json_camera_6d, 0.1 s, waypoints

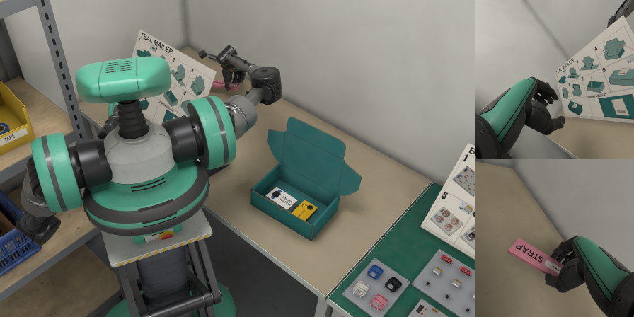R -34 -302 2042, -5 73 68, 30 -64 71, 31, tips 15 24 124, 21 70 126, 4 71 125, -13 70 122, -28 67 109. L -362 -162 1712, 1 4 100, -3 100 -4, 36, tips 15 -22 124, 21 -73 125, 4 -73 125, -12 -73 122, -28 -75 109. Base. Camera 1269, 0 -72 -70
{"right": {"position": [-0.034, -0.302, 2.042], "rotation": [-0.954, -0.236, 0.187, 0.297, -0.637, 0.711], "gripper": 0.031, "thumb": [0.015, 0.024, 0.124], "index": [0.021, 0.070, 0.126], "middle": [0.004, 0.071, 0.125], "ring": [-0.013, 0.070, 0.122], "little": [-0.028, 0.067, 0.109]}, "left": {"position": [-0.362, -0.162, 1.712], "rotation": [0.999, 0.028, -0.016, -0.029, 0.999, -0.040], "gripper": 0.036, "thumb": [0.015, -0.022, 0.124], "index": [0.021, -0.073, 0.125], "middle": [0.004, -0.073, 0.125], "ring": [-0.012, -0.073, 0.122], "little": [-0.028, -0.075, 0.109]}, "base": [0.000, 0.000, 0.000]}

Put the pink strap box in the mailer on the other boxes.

{"right": {"position": [-0.026, -0.335, 2.018], "rotation": [-0.954, -0.233, 0.186, 0.296, -0.662, 0.689], "gripper": 0.016, "thumb": [0.016, 0.040, 0.120], "index": [0.021, 0.059, 0.123], "middle": [0.005, 0.068, 0.124], "ring": [-0.013, 0.068, 0.121], "little": [-0.028, 0.067, 0.109]}, "left": {"position": [-0.362, -0.161, 1.711], "rotation": [0.999, 0.029, -0.014, -0.029, 0.999, -0.039], "gripper": 0.036, "thumb": [0.015, -0.021, 0.124], "index": [0.021, -0.073, 0.125], "middle": [0.004, -0.072, 0.126], "ring": [-0.012, -0.073, 0.122], "little": [-0.027, -0.075, 0.109]}, "base": [0.000, 0.000, 0.001]}
